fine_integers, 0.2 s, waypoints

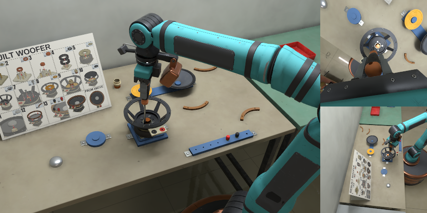R 384 279 214, 2 3 -100, 88 -48 1, 33. Camera -450 467 901, 72 -21 -66, -25 -97 3
38442,27920,21439,-26884,-15976,-550,3262

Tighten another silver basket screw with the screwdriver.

38510,27868,22034,-26299,-16896,-524,2318
